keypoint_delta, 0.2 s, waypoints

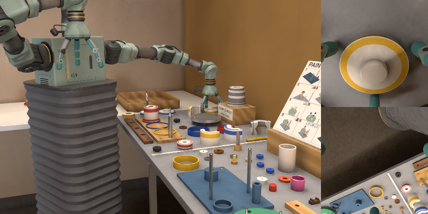R -295 103 1240, 0 100 0, 67 0 74, 142, tips 0 -82 147, 71 41 147, -71 41 147. L 288 453 2002, 0 100 0, -22 0 98, 113, tips 0 65 146, 55 -32 146, -56 -32 146. Base. Camera 473, 0 21 98, 100 2 0

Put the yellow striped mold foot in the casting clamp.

R500500500500500500500500500i500500500 L500501499501499496499499505t500497500i498501500m503501500 B500500500
